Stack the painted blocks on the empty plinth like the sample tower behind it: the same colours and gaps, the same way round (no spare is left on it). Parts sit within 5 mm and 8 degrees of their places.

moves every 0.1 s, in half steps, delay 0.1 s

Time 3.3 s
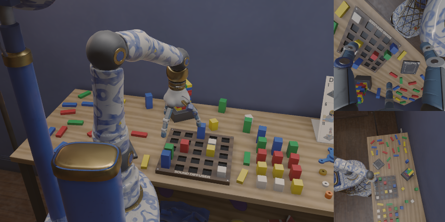C533 R512671498500600501400500507142t500418647i571541647m429541647e467577437

hold
R496502506t500506500i495497500m505497500
R490504519503502501500t500512500i490494500m510494500
R481510539505506502500i490494500m510494500
R471518558508508503500t500509499i491495499m509495499
R461522577510508505500t500506500i491495500m509495500
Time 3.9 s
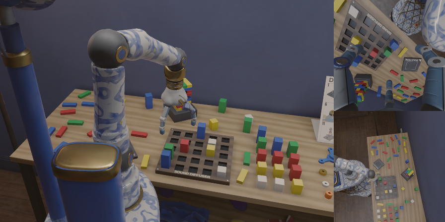C533 R509673504499600503400499510124t500429647i561535647m439535647e468577440

R455524585512510504500t500506500i490495500m510495500
R452526589513510506500t500506500i496498500m504498500
R453526591515510505500t500507500i496498500m504498500
R453526591515512505500t500499500
R453526591515512505500t500506501i485491499m515491499
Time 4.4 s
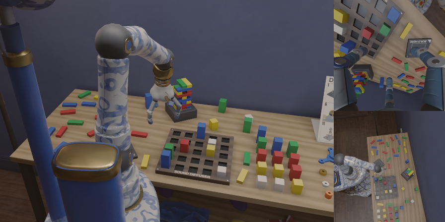C533 R497680527496599514402493518104t500439647i552530647m448530647e469578453

R453526591514510503500t500499500i499499500m501499500
R455526590514510503500t500503500i498498500m502498500
R453526591514512503500t500501499i506503500m494503500
R452526589514512503500
R452528589516510503500i503502500m497502500
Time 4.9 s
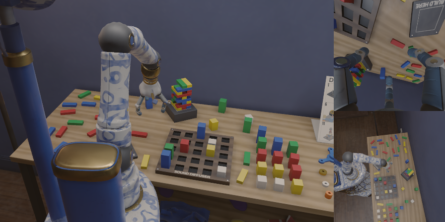C533 R484687553494597525405487528097t500441647i548527647m452527647e469582469

R452526589516510503500
R453526591516510503500
R453528591516510503500
R453528591516512503500
R453526591515512501500
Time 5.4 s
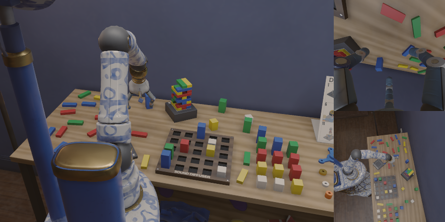C533 R471695577495593538408481535099t500442646i550529647m450529647e465590486

R453528591515510501500
R453528591515510501500
R453528591515512501500
R452528589515512501500e451562551
R453530591515510501500e448570548
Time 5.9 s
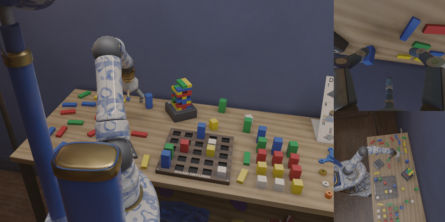C533 R458702602499587549413476542100t500442646i550529647m450529647e456603501

R453530591515510499500e449578547
R453530591516510498500
R453530591516510498500
R455530585515510499500
R461530577515510499500
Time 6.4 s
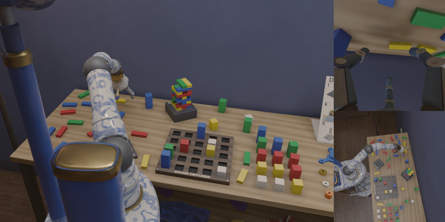C533 R446711627505581558417471547100t500442646i550529647m450529647e443626514

R469526559513508499500
R478520538508504499500
R490510519
R498504507
hold
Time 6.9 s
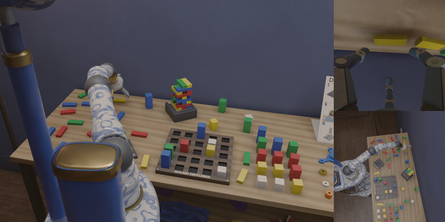C533 R440716638508577563419468549100t500442646i550529647m450529647e440647520

hold
hold
R498508501
R495516504500502500500t500504500i498499500m502499500
R497524503t500506500i496498500m504498500
R498530501
